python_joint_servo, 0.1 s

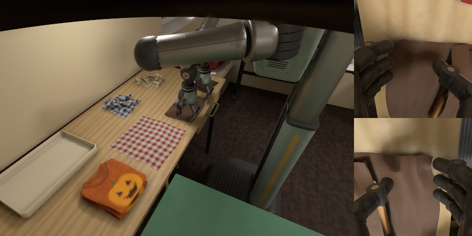R joints 83 25 -113 118 -70 -18 5, 370 -92 820, 1 0 -100, -100 5 -1, 50, tips 0 -34 145, 23 33 146, 0 34 147, -23 34 146. L joints 82 28 -112 118 -70 -19 -3, 378 107 819, 2 0 -100, 100 -2 2, 49, tips 0 34 145, 23 -33 146, 0 -33 147, -23 -33 147. Torso joints 766. Base. Camera 92 842 1446, 32 -70 -64, -91 -42 1
right.servo_j([1.454, 0.429, -1.972, 2.062, -1.220, -0.315, 0.083])
right.gripper.move(0.050)
right.move_thumb(0.000, -0.034, 0.145)
right.move_index(0.023, 0.033, 0.146)
right.move_middle(0.000, 0.034, 0.147)
right.move_ring(-0.023, 0.034, 0.146)
left.servo_j([1.436, 0.489, -1.947, 2.062, -1.226, -0.328, -0.045])
left.gripper.move(0.049)
left.move_thumb(0.000, 0.034, 0.145)
left.move_index(0.023, -0.033, 0.146)
left.move_middle(0.000, -0.033, 0.147)
left.move_ring(-0.023, -0.033, 0.147)
torso.move(0.766)
base.move(0.000, 0.000, 0.000)

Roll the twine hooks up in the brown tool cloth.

right.servo_j([1.441, 0.430, -1.957, 2.065, -1.237, -0.321, 0.220])
right.move_ring(-0.023, 0.033, 0.147)
left.servo_j([1.424, 0.489, -1.933, 2.065, -1.242, -0.334, 0.092])
left.gripper.move(0.050)
left.move_thumb(0.000, 0.035, 0.145)
left.move_middle(0.000, -0.033, 0.146)
